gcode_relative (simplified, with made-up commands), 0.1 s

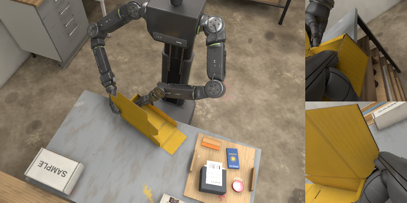R 480 -149 949, 13 92 -37, 97 -19 -14, 56, tips 2 7 104, 17 78 105, 3 73 105, -11 72 102, -23 80 90. L 375 -58 871, 1 -3 -100, -41 91 -3, 81, tips 13 10 103, 20 -93 103, 5 -97 103, -10 -90 102, -23 -87 86. Base. Camera 1042 276 2109, -49 -20 -85, -37 93 -1

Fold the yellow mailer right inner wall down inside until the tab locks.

T1 G91 G1 X-5.0 Y-21.8 Z1.6 A-0.2 B-0.1 C0.1 S54.5
T1 M100 (middle) 0.1 3.0 0.0
T1 M100 (ring) -0.7 3.7 0.0
T2 G91 G1 X0.0 Y0.0 Z0.0 A0.0 B0.0 C0.0 S77.5
T2 M100 (index) -1.6 3.7 1.5
T2 M100 (middle) 0.0 2.0 0.0
